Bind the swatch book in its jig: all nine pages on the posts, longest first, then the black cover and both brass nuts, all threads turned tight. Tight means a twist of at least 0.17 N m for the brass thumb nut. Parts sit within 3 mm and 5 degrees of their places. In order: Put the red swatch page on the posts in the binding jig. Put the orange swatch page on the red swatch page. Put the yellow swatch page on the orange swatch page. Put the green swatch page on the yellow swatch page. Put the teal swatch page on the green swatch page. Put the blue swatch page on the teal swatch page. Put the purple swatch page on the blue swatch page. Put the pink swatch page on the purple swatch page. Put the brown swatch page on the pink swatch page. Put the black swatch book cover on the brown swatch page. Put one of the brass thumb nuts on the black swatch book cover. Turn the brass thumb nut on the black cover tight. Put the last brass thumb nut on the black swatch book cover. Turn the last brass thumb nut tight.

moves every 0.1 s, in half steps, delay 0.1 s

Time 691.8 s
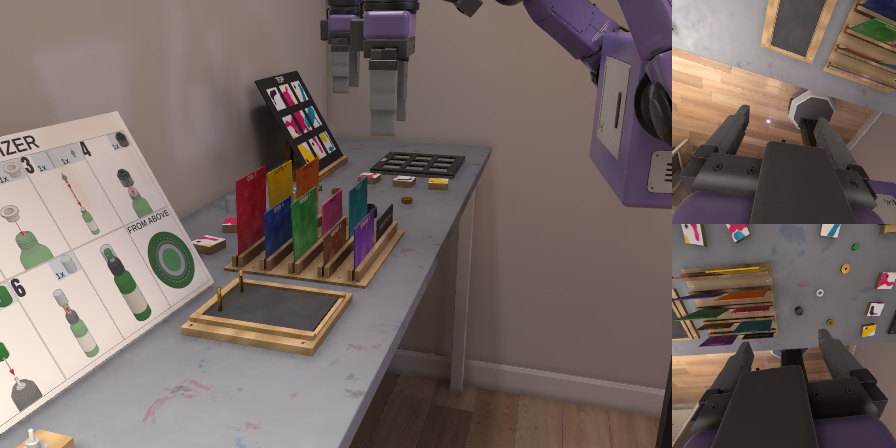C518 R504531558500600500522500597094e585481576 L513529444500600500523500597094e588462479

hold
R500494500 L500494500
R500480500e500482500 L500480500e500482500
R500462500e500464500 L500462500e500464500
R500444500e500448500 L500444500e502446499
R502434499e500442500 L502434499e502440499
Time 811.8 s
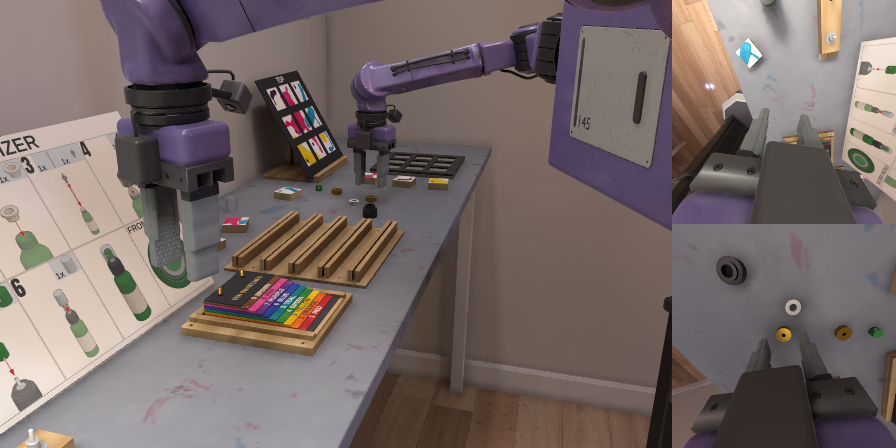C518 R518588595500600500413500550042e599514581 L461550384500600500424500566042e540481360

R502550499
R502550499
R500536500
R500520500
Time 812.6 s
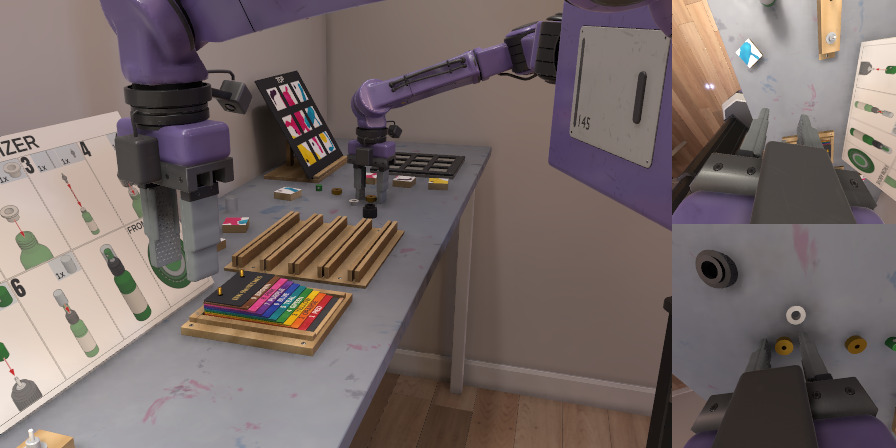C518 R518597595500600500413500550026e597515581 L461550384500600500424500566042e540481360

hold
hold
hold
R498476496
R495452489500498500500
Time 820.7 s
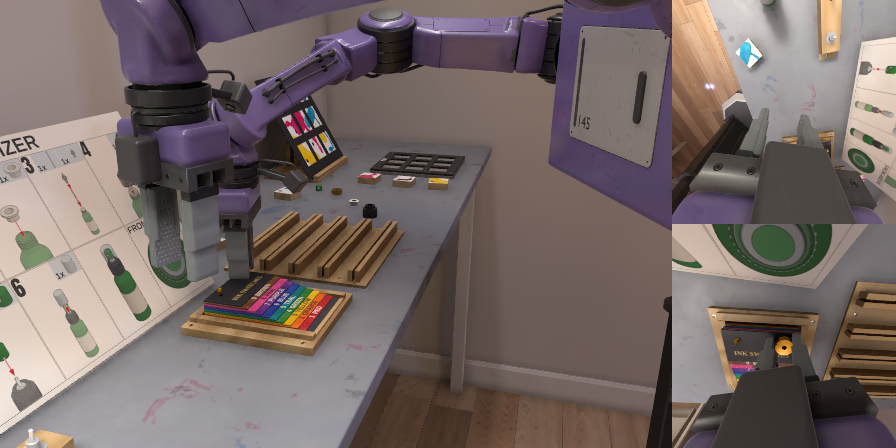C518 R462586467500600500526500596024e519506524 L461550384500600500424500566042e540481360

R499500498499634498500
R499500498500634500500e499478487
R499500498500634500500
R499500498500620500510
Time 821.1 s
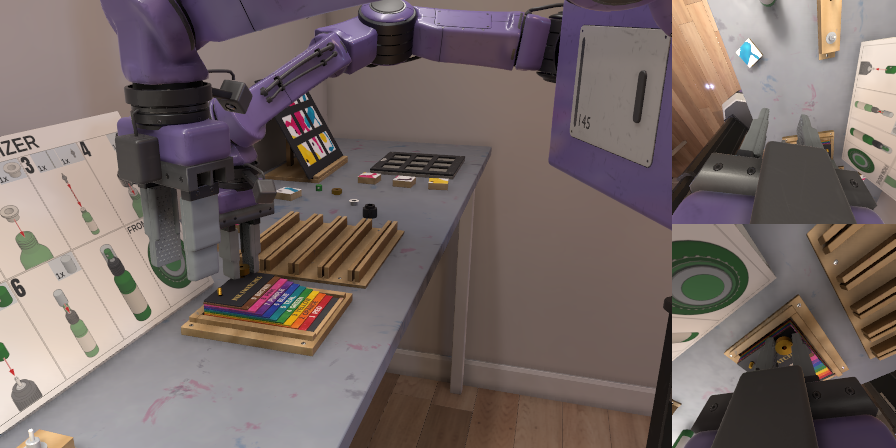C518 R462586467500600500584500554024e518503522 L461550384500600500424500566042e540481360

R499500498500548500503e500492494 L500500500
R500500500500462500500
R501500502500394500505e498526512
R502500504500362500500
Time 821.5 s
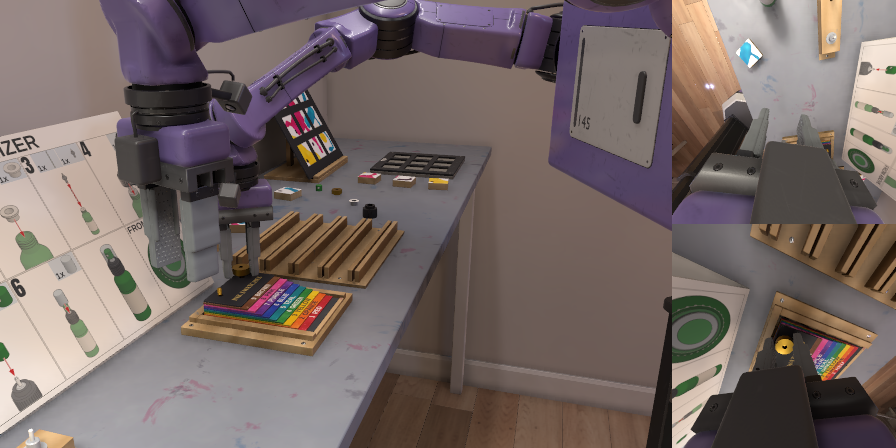C518 R462586466500600500594500535027e518502522 L461550384500600500424500566042e540481360

R500500504500352500500e500534515
R501500502500348500500
R500500500500348500500e500532511
R501500502501348502500
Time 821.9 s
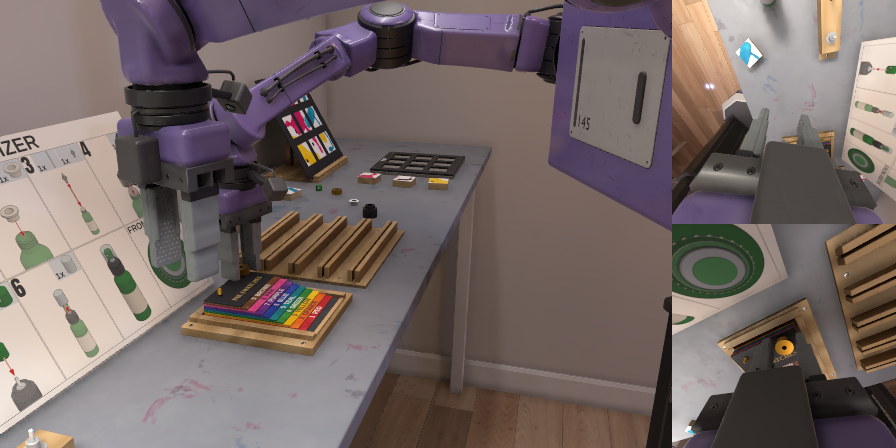C518 R462586467501600500540500591033e519507524 L461550384500600500424500566042e540481360

R501500502500348500500e501530513
R499500503500346500500
R500502500500348500500e504532509
R498500501500348500500
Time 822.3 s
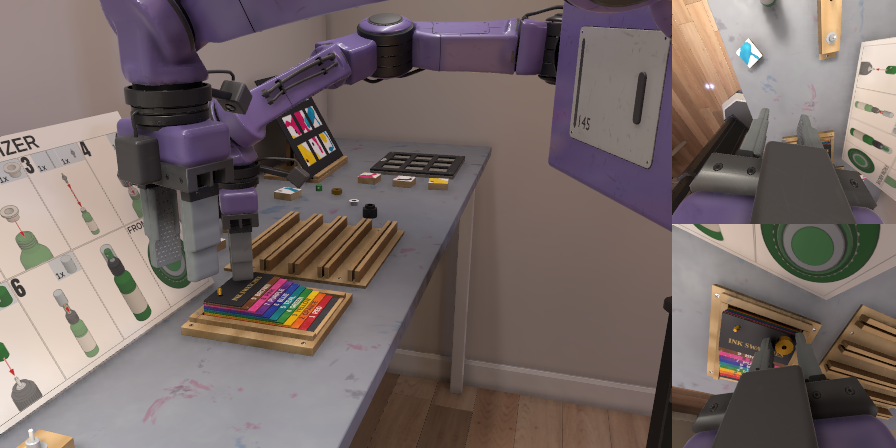C518 R462586467501600500460500591033e519511526 L461550384500600500424500566042e540481360

R500500500500348500500e502526506
R500500500500362500486
R500500500500440500500e501512502
R500500500500530500486
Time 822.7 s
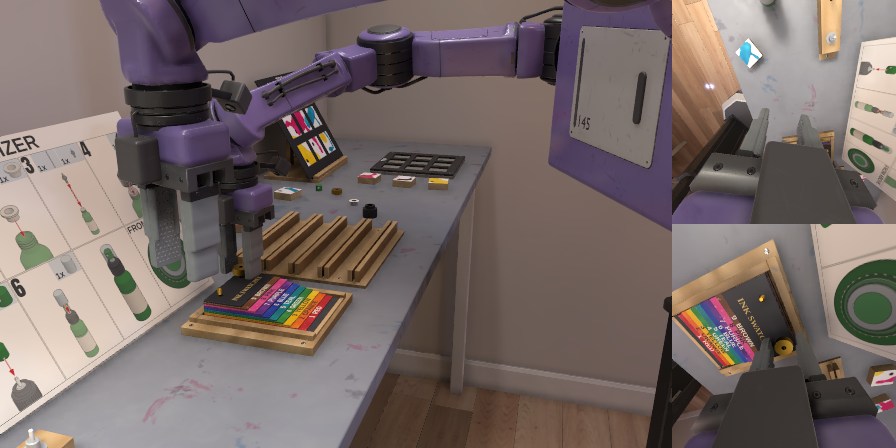C518 R462586467500600500406500535024e519515526 L461550384500600500424500566042e540481360

R500500500500604500500e499488498
R500500500500638500500
R500500500500648500500e498478496
R500500500500650500500
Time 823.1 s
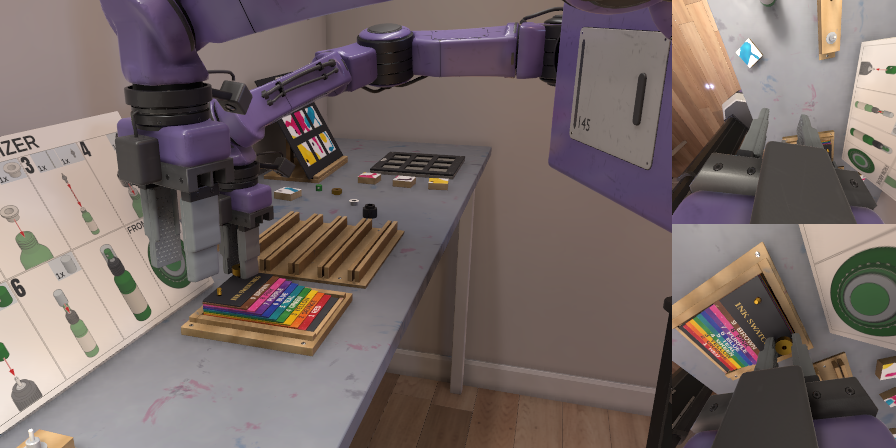C518 R462586467500600500433500574024e519512526 L461550384500600500424500566042e540482360

R500500500500652500500e500472496
R500500500500652500500
R500500500500652500500e499474492
R500500500500652500500
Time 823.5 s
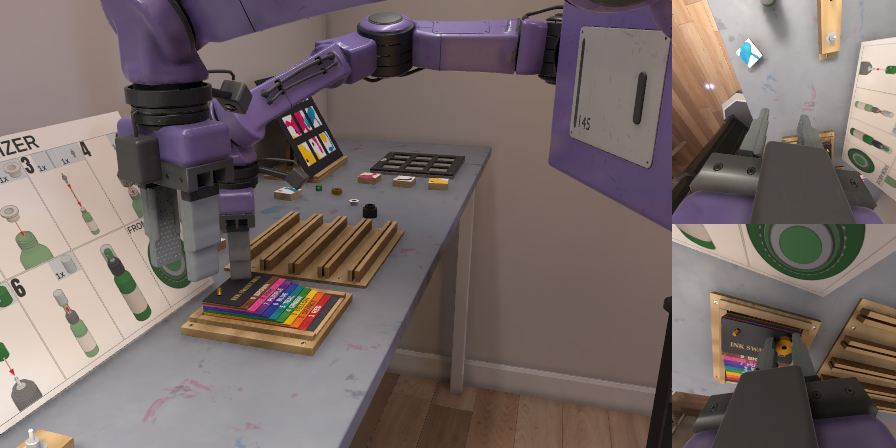C518 R462586467500600500509500600024e519507524 L461550384500600500424500566042e540481360

R500500500500654500500e501474491
R500500500500654500500
R500500500500652500500e499476487
R501500502500644500500
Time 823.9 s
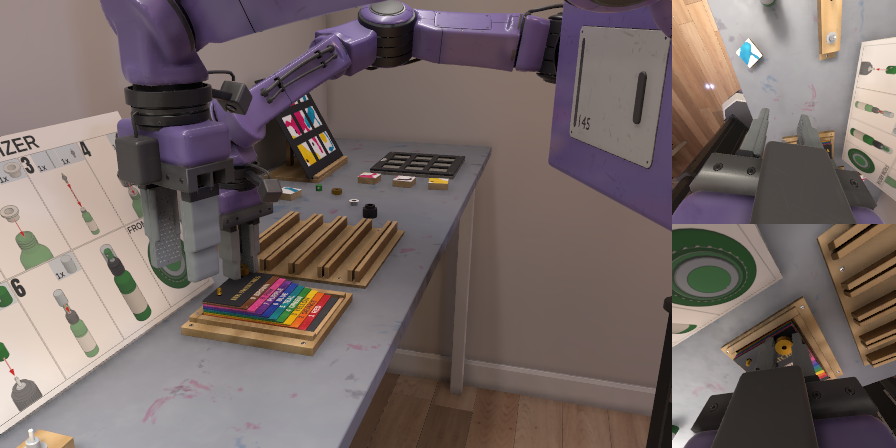C518 R462586467500600500580500560024e519503522 L461550384500600500424500566042e540481360

R501500502499606498500
R501500502500562500500
hold
hold
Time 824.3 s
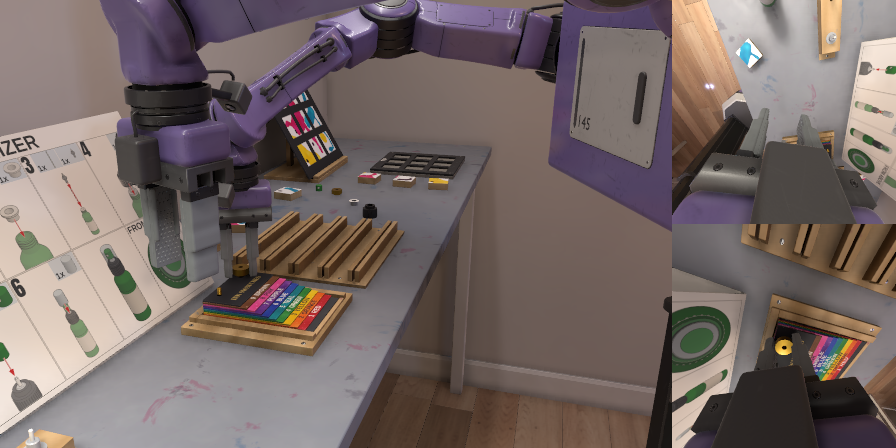C518 R462586467500600499600500509024e519500521 L461550384500600500424500566042e540481360

hold
hold
R500500500500454500510
R500500500500408500500e500520511
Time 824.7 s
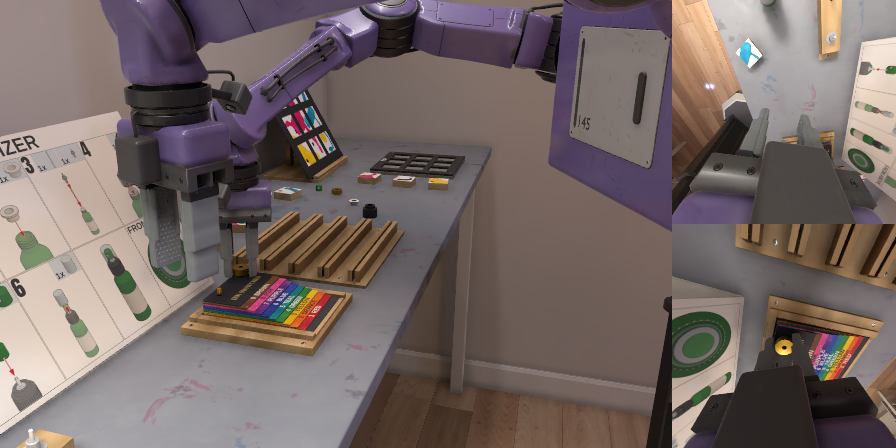C518 R462586467500600499600500507024e519500521 L461550384500600500424500566042e540481360

R500500500500368500500
R500500500500354500500e501534517
R501500502500350500500
R500500500500348500500e502532514
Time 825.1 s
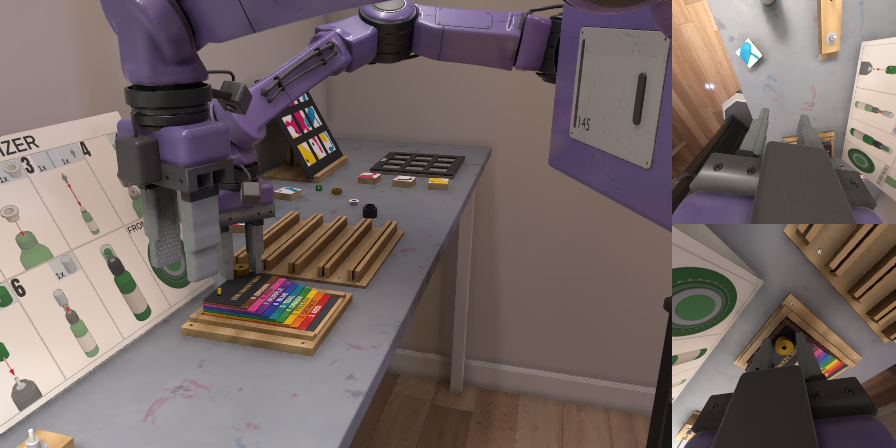C518 R462586467500600499574500568034e519505523 L461550384500600500424500566042e540481360

R500500500500348500500
R500500500500348500500e499534509
R500500500500348500500
R500500500501348502500e502532510 Le500500500
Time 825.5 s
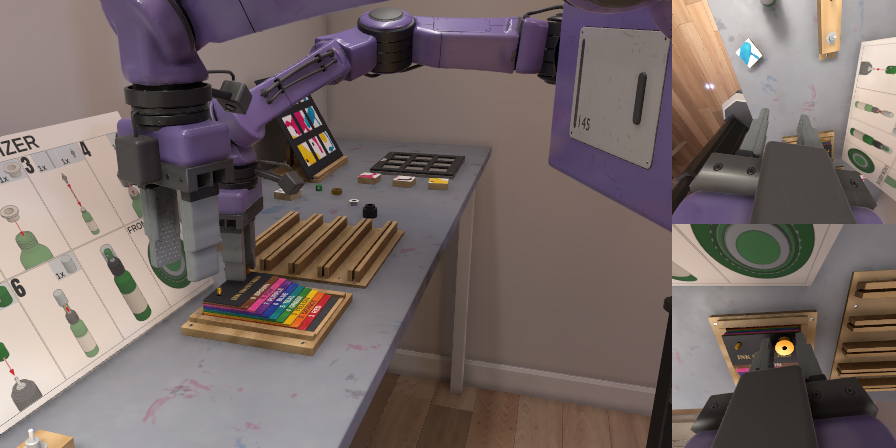C518 R462586467501600500500500600034e519510525 L461550384500600500424500566042e540481360

R500500500501348502500
R502500499501348502500e504526509
R500500500500348500500
R501502502500362500486e502526506
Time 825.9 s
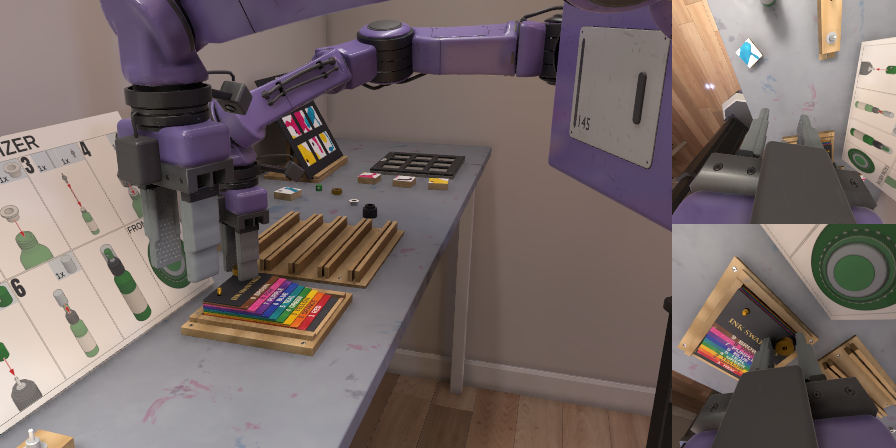C518 R462586467500600500426500568034e519514526 L461550384500600500424500566042e540481360

R501502502500440500500
R500500500500530500479
R500500500500602500500e499482498
R500500500500638500500
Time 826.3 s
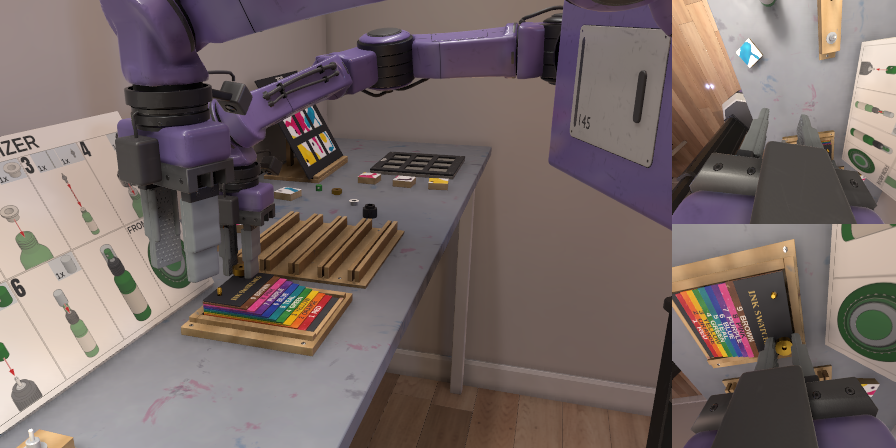C518 R462586467500600500410500544023e519514526 L461550384500600500424500566042e540481360

R500500500500648500500e498480494
R500500500500652500500
R500500500500652500500e500476494
R500500500500652500500
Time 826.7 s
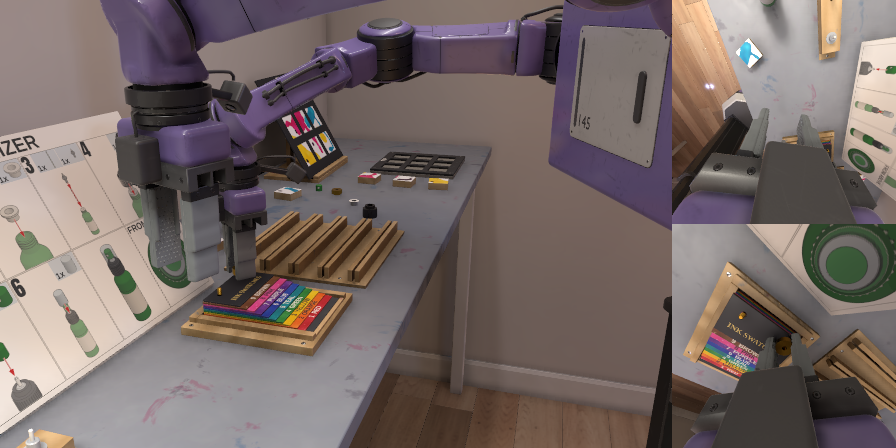C518 R462586467500600500468500595023e519510525 L461550384500600500424500566042e540481360

R500500500499652498500e498476490
R500500500499652498500
R500500500499654498500e501474491
R500500500500654500500
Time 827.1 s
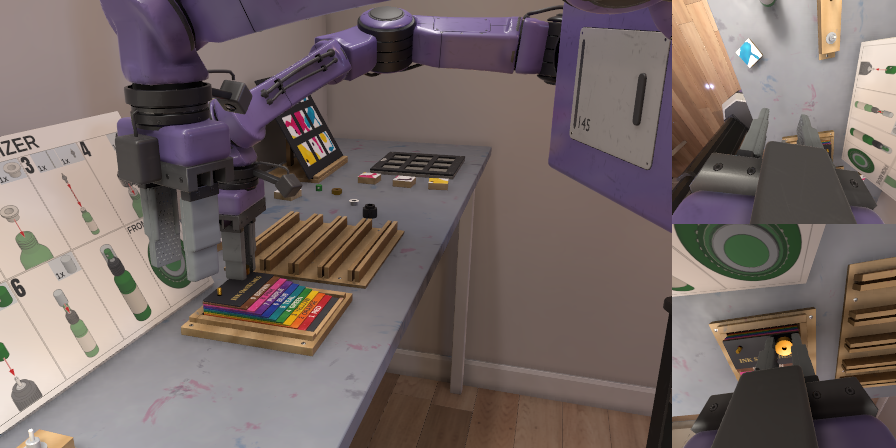C518 R462586467501600500549500587023e519506524 L461550384500600500424500566042e540481360

R500500500502652499500e501472487
R500500500502636499510
R500500500500560500504
R500498500500470500500e500508504
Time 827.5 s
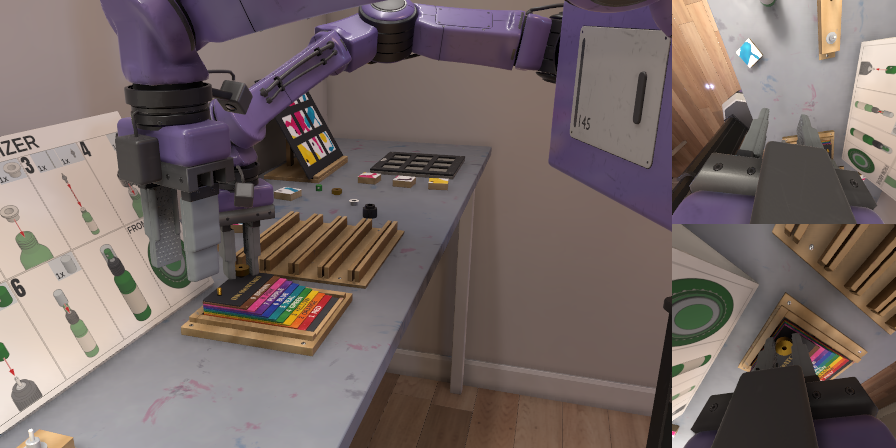C518 R462586467501600500596500527029e519501521 L461550384500600500424500566042e540481360

R500498500500398500507
R500500500500362500500e499534513
R499500503500352500500
R500500500500348500500e502534514
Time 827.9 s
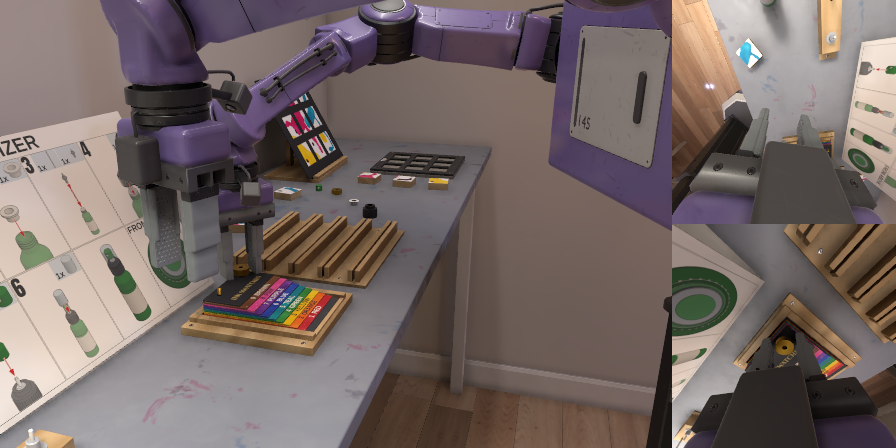C518 R462586467501600500574500568034e518505523 L461550384500600500424500566042e540481360

R500500500500348500500
R500500500500348500500e501532513
R501500502500348500500
R500500500500348500500e504526509
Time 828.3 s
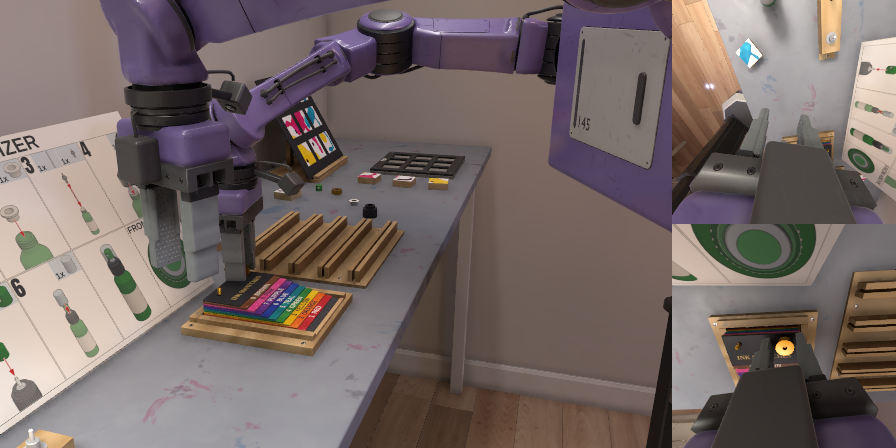C518 R462586467501600500500500600034e519510525 L461550384500600500424500566042e540481360

R500500500500348500500
R500500500500348500500e503528507
R500498500498348501500
R500500500498356501500e504528509
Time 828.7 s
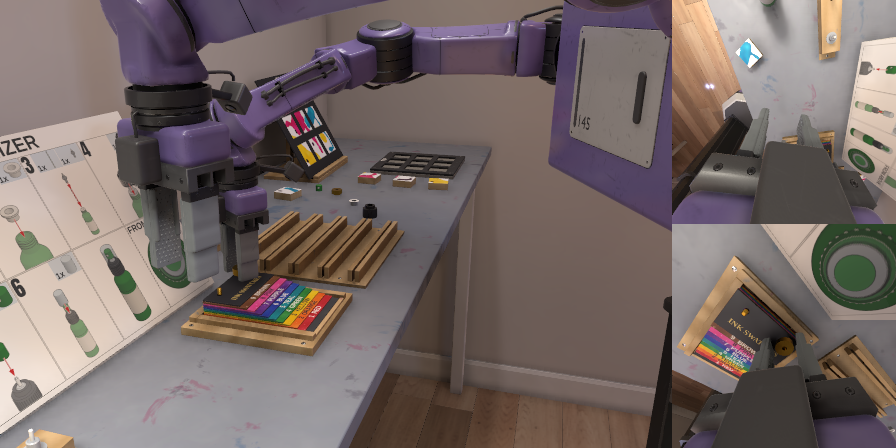C518 R462586467501600500426500567034e519514526 L461550384500600500424500566042e540481360

R500500500501394502500
R502502499501438502500
hold
hold
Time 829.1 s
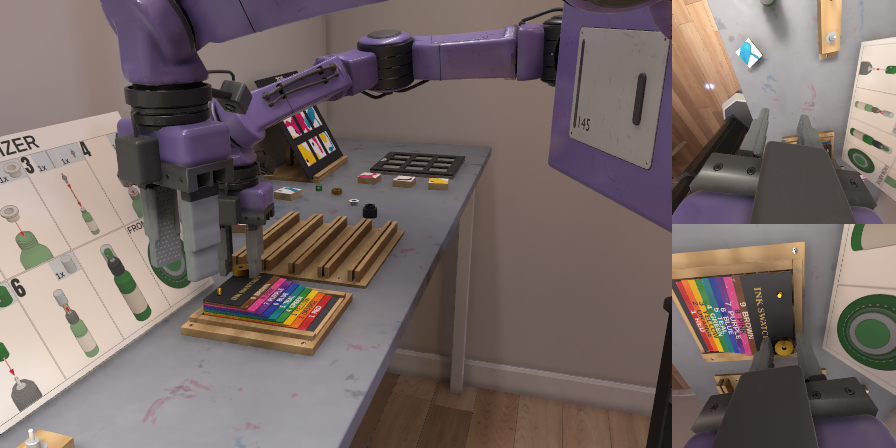C518 R462586467500600500402500518034e519516527 L461550384500600500424500566042e540482360

hold
hold
R500500500499546498477
R500498500499592498500e498486496
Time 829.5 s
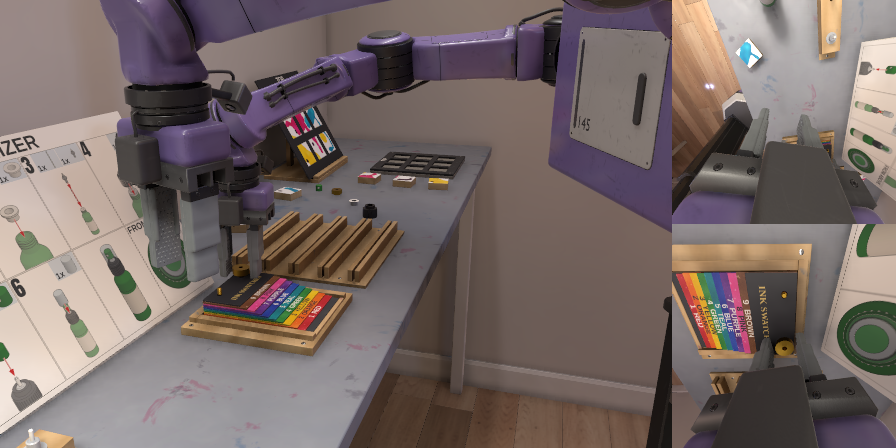C518 R462586467500600500401500517034e519516527 L461550384500600500424500566042e540482360

R500498500500632500500
R500498500500646500500e498478496
R500498500500652500500
R500498500500652500500e497480493
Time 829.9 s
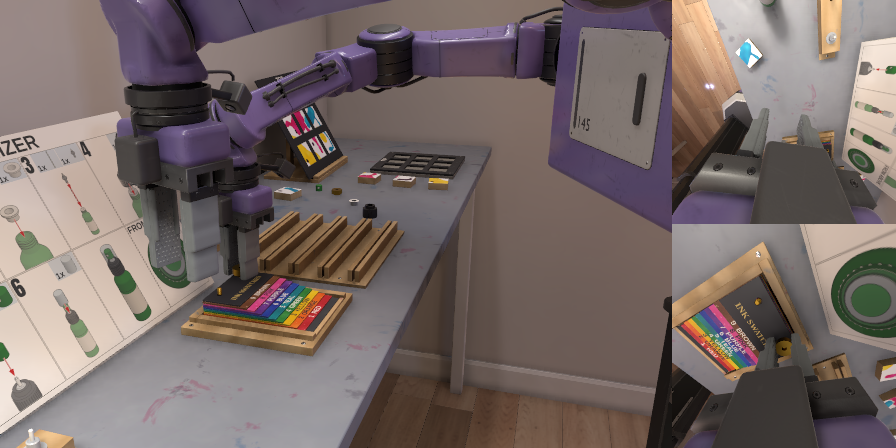C518 R462586467500600500433500574022e519512526 L461550384500600500424500566042e540481360

R500498500499654498500
R500498500499652498500
R500498500499652498500e498474490
R500498500500652500500
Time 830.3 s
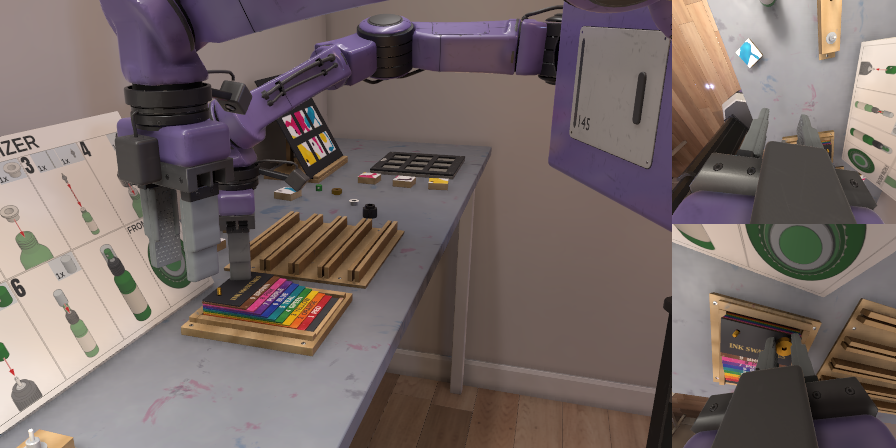C518 R462587467500600500509500600022e519508524 L461550384500600500424500566042e540481360

R502498499500652500500e501472491
R502498499500652500500
R502498499499654498500e502472490
R502498499499638498510
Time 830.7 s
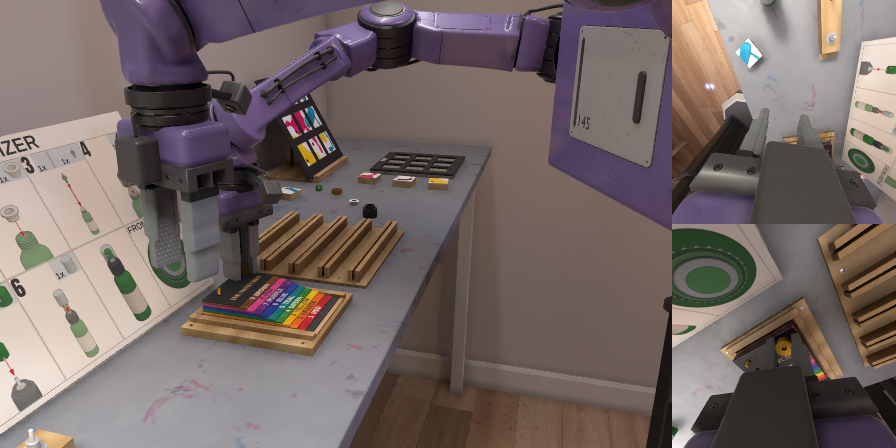C518 R462587467500600500580500560022e518503522 L461550384500600500424500566042e540481360

R500498500500562500505
R500498500500470500510e500510504
R500500500500396500500
R501502502500362500500
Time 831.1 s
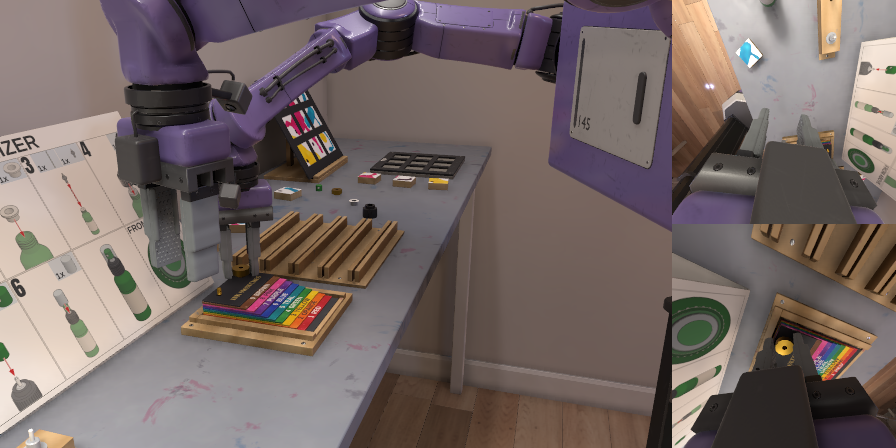C518 R462586467500600500594500535034e518503522 L461550384500600500424500566042e540481360

R499500503498352501500e501530517
R501500502500348500500
R500500500500348500500e501534513
R500500500500348500500
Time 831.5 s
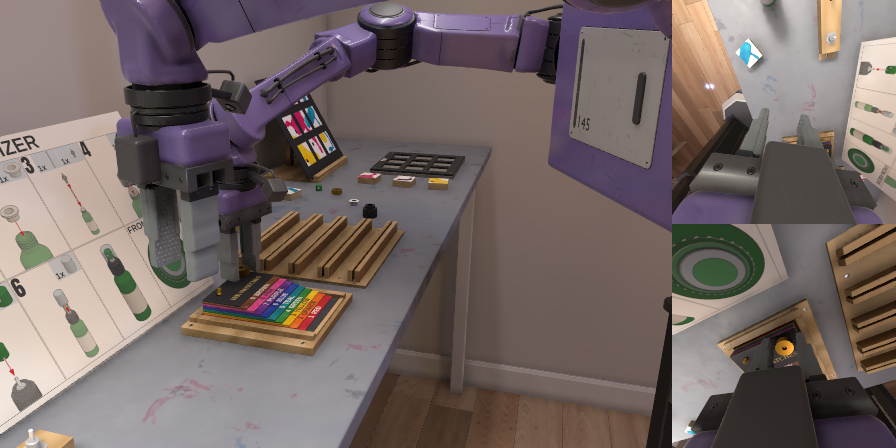C518 R462586467500600500540500592034e519507524 L461550384500600500424500566042e540481360

R500500500500348500500e500530511
R500500500500348500500
R500500500500348500500e503530507
R500500500500348500500
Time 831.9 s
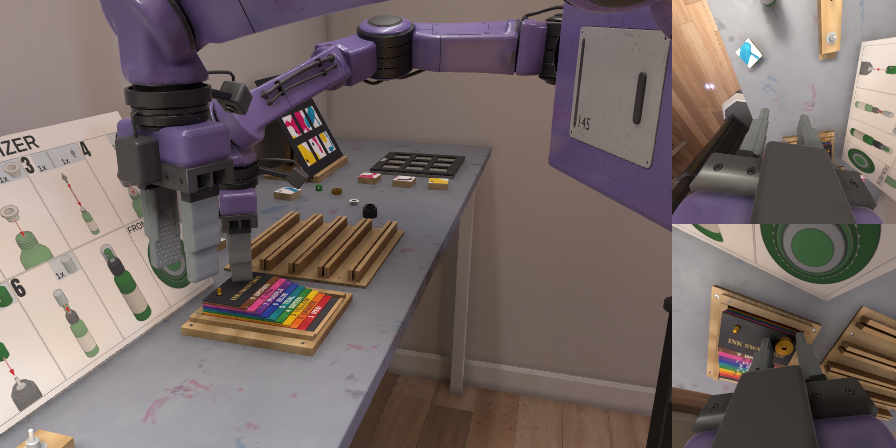C518 R462586467501600500460500592034e519512525 L461550384500600500424500566042e540482360

R500500500500348500500e502528506
R500500500498362501486
R500500500500440500500
R500500500500530500489e500498500
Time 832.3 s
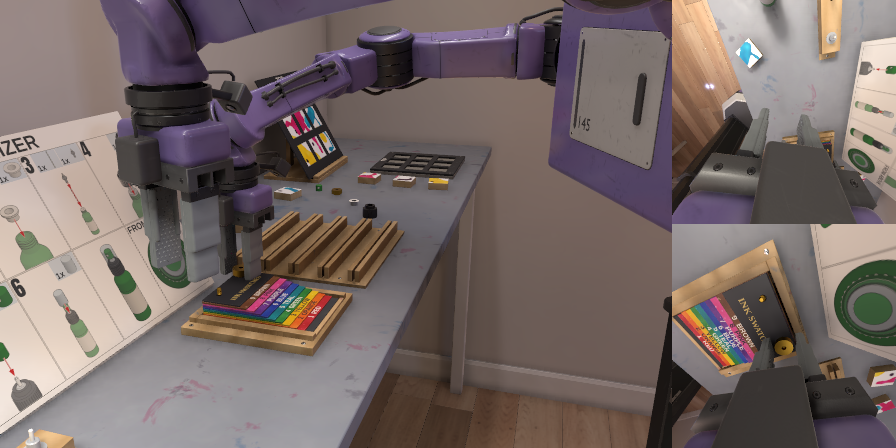C518 R462586467500600500406500535022e519515526 L461550384500600500424500566042e540482360

R500500500500604500500
R502500499500638500500e498482496
R502500499500648500500
R502500499500650500500e498478496
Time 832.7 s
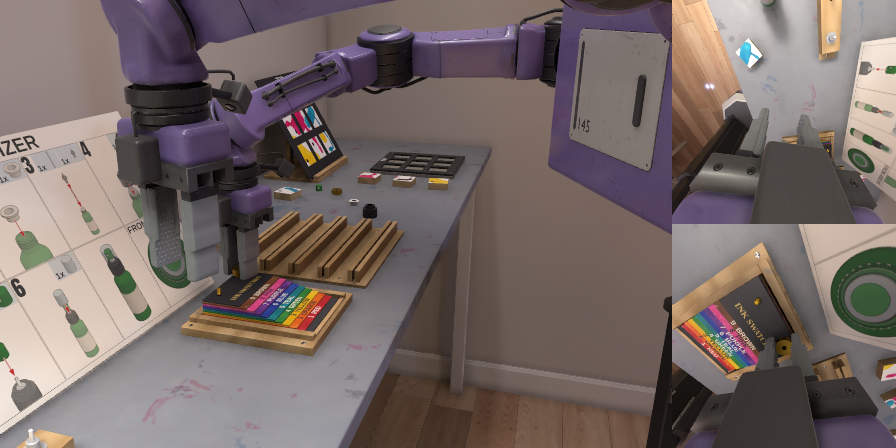C518 R462586467500600500433500575022e519513526 L461550384500600500424500566042e540481360

R500500500500652500500
R500500500500652500500
R500500500500652500500e498472490
R500500500499652498500
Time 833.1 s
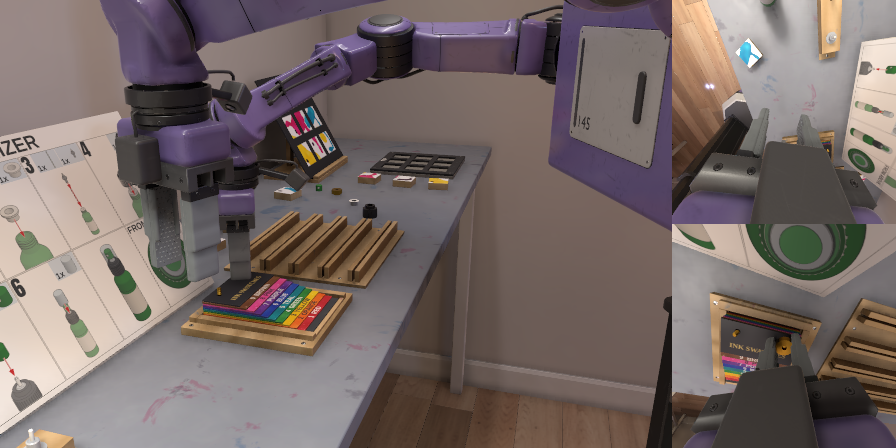C518 R462586467500600500509500600022e519508525 L461550384500600500424500566042e540481360

R500500500499654498500e501474491
R500500500499652498500
R500500500499652498500e499476487
R500500500499644498500
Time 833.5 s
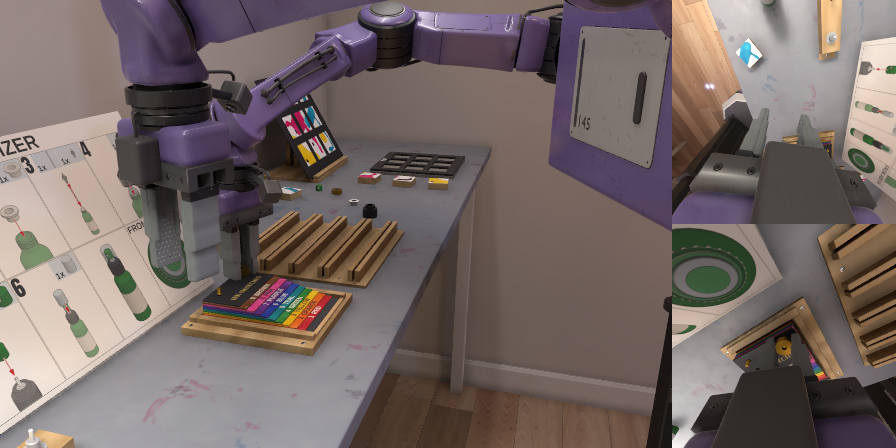C518 R462586467500600499580500560022e519504523 L461550384500600500424500566042e540481360

R500500500500608500500
hold
hold
hold
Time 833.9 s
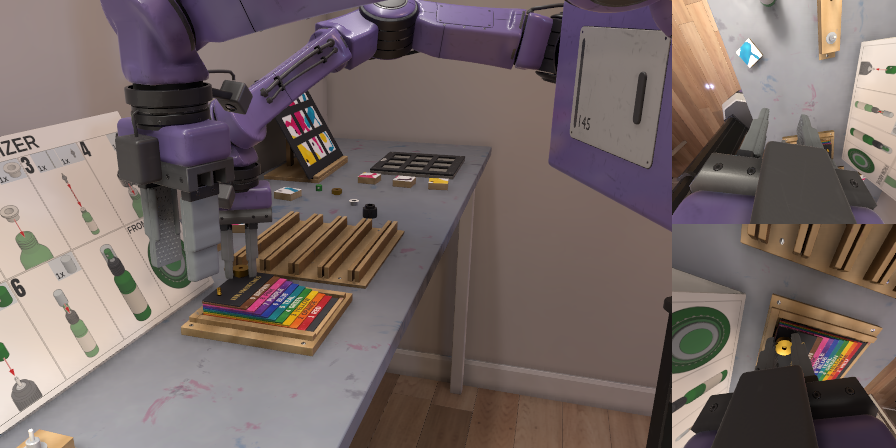C518 R462586467500600499600500509022e519501521 L461550384500600500424500566042e540481360

hold
hold
R500500500500454500512e499516507
R500500500500408500500
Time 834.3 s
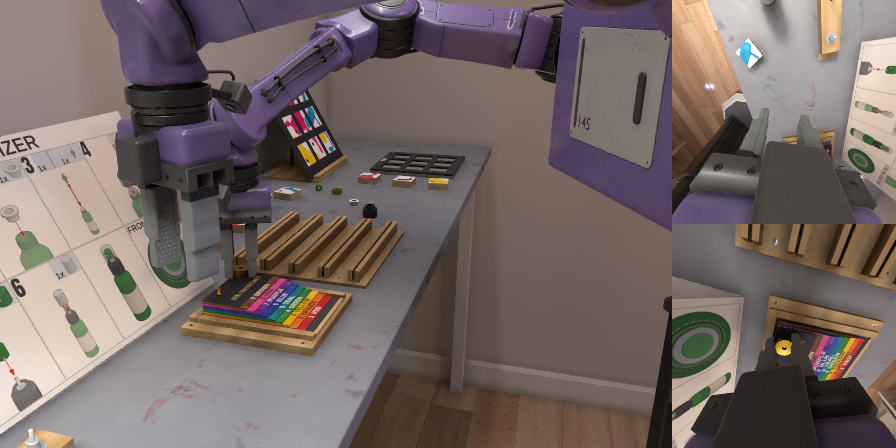C518 R462586467500600499600500508022e519501521 L461550384500600500424500566042e540481360

R501500502500368500500e497534514
R501500502500354500500
R501500502500350500500e498532512
R500498500500348500500
